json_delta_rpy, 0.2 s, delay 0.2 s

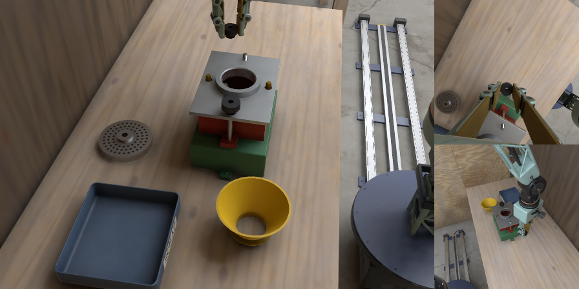R 690 81 994, -1 1 -100, -92 -40 0, 34. Camera 543 1009 1555, 13 -69 -72, -98 -19 1

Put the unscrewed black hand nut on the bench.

{"arm": {"position": {"x": 9.1, "y": -20.6, "z": -15.1}, "rotation": {"roll": 0.2, "pitch": -0.2, "yaw": -16.0}, "grip": 0.14}}
